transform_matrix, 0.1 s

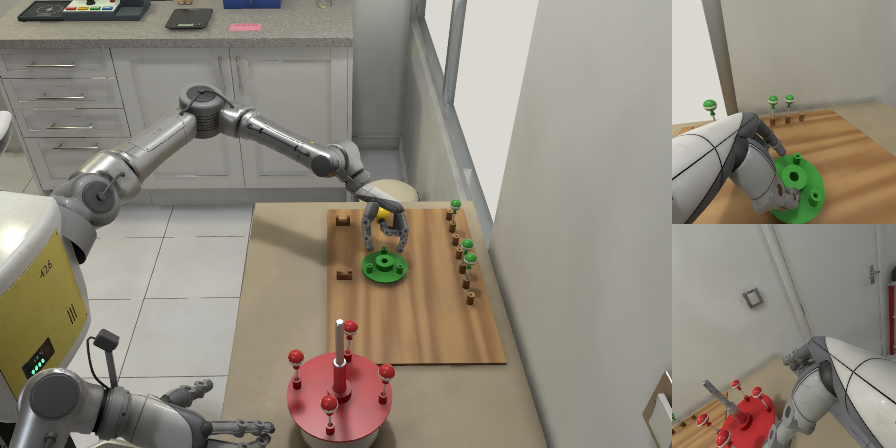R 509 -120 258, 43 73 -53, 85 -52 -2, 104, tips 9 -10 133, 25 112 135, 7 113 135, -11 113 131. L 646 483 67, 10 -61 -79, -99 -17 0, 33, tips 13 -17 134, 16 -84 135, 7 -47 80, -11 -44 71. Base. Camera 752 -586 986, -16 76 -62, 98 20 0
right matrix: 0.290 0.853 0.434 0.509 0.446 -0.521 0.728 -0.120 0.847 -0.018 -0.531 0.258; gripper: 0.104; thumb: 0.009 -0.010 0.133; index: 0.025 0.112 0.135; middle: 0.007 0.113 0.135; ring: -0.011 0.113 0.131
left matrix: 0.134 -0.986 0.101 0.646 -0.776 -0.168 -0.608 0.483 0.617 0.003 -0.787 0.067; gripper: 0.033; thumb: 0.013 -0.017 0.134; index: 0.016 -0.084 0.135; middle: 0.007 -0.047 0.080; ring: -0.011 -0.044 0.071
base: 0.000 0.000 0.000

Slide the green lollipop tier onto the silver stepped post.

right matrix: 0.289 0.853 0.434 0.509 0.445 -0.521 0.728 -0.120 0.848 -0.017 -0.530 0.258
left matrix: 0.134 -0.986 0.100 0.648 -0.775 -0.167 -0.609 0.476 0.617 0.004 -0.787 0.049
